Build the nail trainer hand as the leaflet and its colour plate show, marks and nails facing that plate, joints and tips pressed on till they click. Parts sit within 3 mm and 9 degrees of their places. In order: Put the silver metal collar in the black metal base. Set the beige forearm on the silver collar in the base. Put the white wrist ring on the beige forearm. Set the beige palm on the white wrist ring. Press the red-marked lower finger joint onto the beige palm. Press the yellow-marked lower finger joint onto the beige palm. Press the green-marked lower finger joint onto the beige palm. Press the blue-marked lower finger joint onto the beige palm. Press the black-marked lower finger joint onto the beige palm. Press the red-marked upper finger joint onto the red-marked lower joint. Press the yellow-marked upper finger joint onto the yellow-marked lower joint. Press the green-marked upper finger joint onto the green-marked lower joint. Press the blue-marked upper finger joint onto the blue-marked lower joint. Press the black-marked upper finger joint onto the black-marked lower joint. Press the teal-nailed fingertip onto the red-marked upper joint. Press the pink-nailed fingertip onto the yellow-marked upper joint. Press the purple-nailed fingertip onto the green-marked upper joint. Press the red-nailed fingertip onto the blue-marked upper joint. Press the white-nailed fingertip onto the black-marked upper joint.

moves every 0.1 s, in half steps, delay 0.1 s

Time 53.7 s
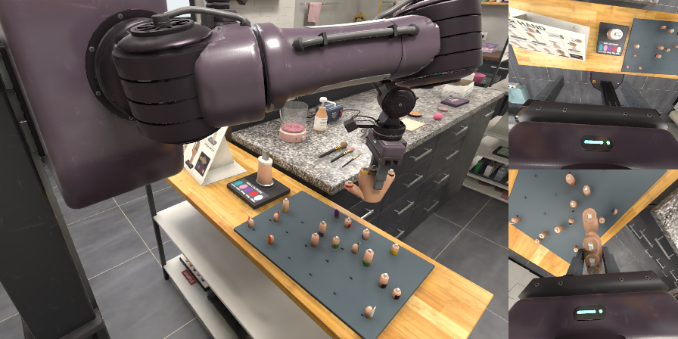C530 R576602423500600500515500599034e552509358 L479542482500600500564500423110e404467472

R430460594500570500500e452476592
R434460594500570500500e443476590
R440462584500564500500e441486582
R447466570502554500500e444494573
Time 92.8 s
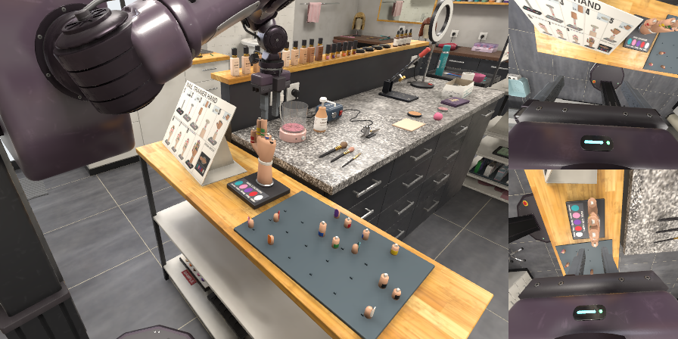C530 R518584469501600500578500563030e515494396 L442542501500600500570500429110e369467485

R555564411e552522436
R553564411500498502500e546524437
R551560412
R549560412
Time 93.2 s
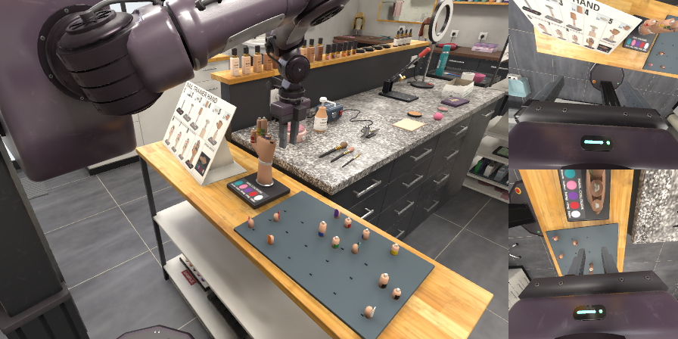C530 R531598450500600500577500564030e525498381 L443542501500600500570500429110e369467485

R549562412e536546435
R553560411500498498500e532554436
R553562411e523544442
R550562418500498500500e517540443
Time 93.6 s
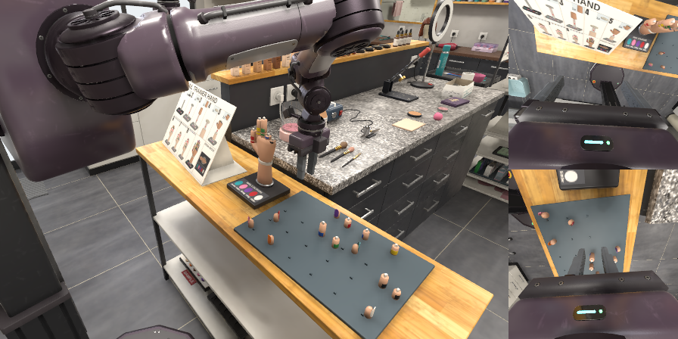C530 R542612431500600500576500565030e532507365 L443542501500600500570500429110e369467485

R547560423e513544446
R536558437
R524556458
R512546477e503538495
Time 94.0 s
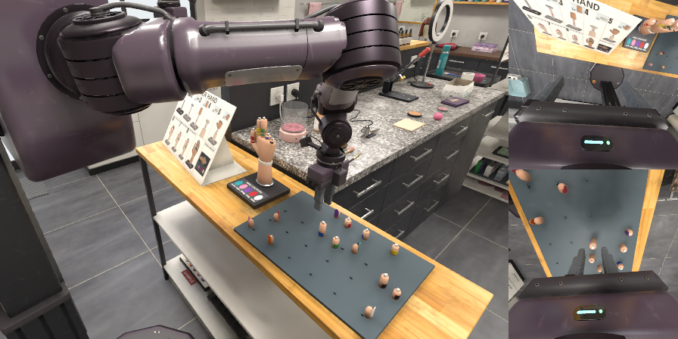C530 R551626417500600500576500565030e534516357 L443542501500600500570500429110e369467485

R504532491
R497516496
hold
hold
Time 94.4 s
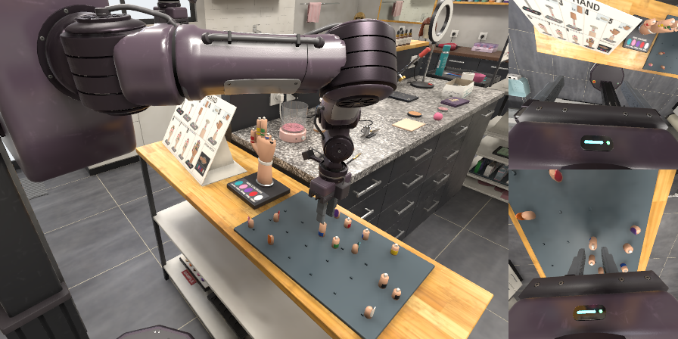C530 R551631416500600500576500565030e534520356 L443542501500600500570500429110e369467485

hold
hold
R500498500
R500510500
